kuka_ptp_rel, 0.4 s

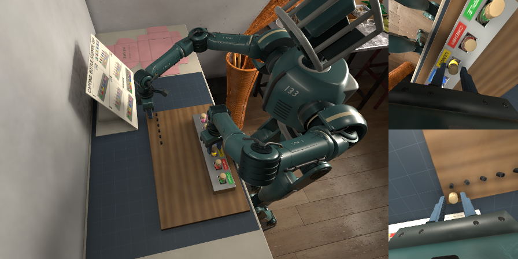R joints 87 34 -101 64 -86 78 -150, 582 -257 35, 0 0 -100, 1 100 0, 35. L joints 108 18 -115 116 -82 65 -161, 349 32 77, 0 0 -100, 95 30 0, 35. Torso joints 368. Base. Camera 551 572 914, -14 -61 -78, -98 22 0

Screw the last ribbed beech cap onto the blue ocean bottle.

R: PTP_REL {A1 -0.34, A2 -0.21, A3 -0.13, A4 -0.32, A5 -0.19, A6 -0.32, A7 -0.15}
R: GRIP(0.0)
L: PTP_REL {A1 2.72, A2 2.97, A3 1.78, A4 1.52, A5 3.03, A6 2.26, A7 0.93}
L: GRIP(44.8)
